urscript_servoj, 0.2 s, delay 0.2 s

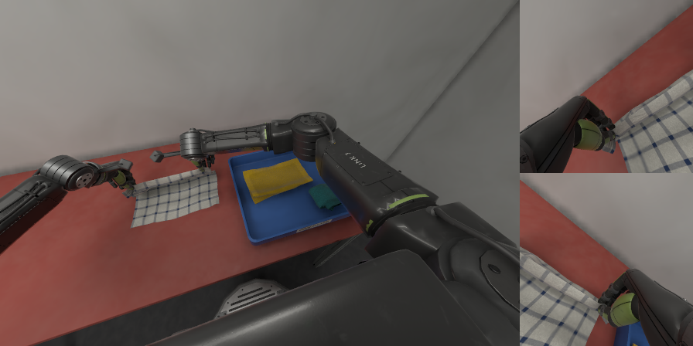R joints 81 5 -98 75 46 -69 81, 574 59 97, 0 1 -100, 100 1 0, 0, tips 15 37 124, 21 49 125, 5 50 125, -13 47 121, -28 49 109. L joints 57 55 -64 95 48 -61 43, 565 305 96, -1 1 -100, -100 -2 1, 0, tips 16 -39 125, 23 -51 126, 4 -48 125, -13 -47 122, -27 -49 110. Torso joints 464. Base. Camera 96 -20 607, 59 -19 -78, -30 -96 0
servoj([1.4111, 0.0845, -1.7038, 1.3003, 0.8034, -1.2082, 1.4086]) # right
rq_move(255) # right
set_thumb([0.015, 0.037, 0.124]) # right
set_index([0.021, 0.049, 0.125]) # right
set_middle([0.005, 0.050, 0.125]) # right
set_ring([-0.013, 0.047, 0.121]) # right
set_little([-0.028, 0.049, 0.109]) # right
servoj([0.9901, 0.9619, -1.1103, 1.6527, 0.8299, -1.0690, 0.7420]) # left
rq_move(255) # left
set_thumb([0.016, -0.039, 0.125]) # left
set_index([0.023, -0.051, 0.126]) # left
set_middle([0.004, -0.048, 0.125]) # left
set_ring([-0.013, -0.047, 0.122]) # left
set_little([-0.027, -0.049, 0.110]) # left
set_torso([0.464])
set_base([0.000, 0.000, 0.0000])

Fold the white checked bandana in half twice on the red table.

servoj([1.3445, 0.1122, -1.7389, 1.4072, 0.7141, -1.2364, 1.5135]) # right
set_thumb([0.018, 0.058, 0.116]) # right
set_index([0.020, 0.038, 0.120]) # right
set_middle([0.004, 0.045, 0.123]) # right
servoj([0.8852, 1.0172, -1.1225, 1.7461, 0.7476, -1.0160, 0.8325]) # left
set_thumb([0.018, -0.062, 0.116]) # left
set_index([0.020, -0.039, 0.121]) # left
set_middle([0.005, -0.042, 0.122]) # left
set_little([-0.027, -0.050, 0.110]) # left
set_base([0.000, 0.000, -0.0001])
